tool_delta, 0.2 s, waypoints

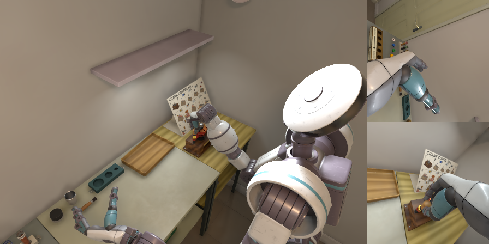R 114 988 1150, 1 100 5, -20 -5 98, 17, tips 22 39 152, 34 77 155, 8 76 154. L -266 749 476, -40 -11 91, 87 -36 34, 119, tips 21 14 152, 30 -130 154, 6 -130 154. Base. Camera 2001, 3 63 78, 100 -4 0

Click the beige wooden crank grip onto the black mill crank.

R498498501500499499485t502522494i498487496m501490496 L499500500 B500500500
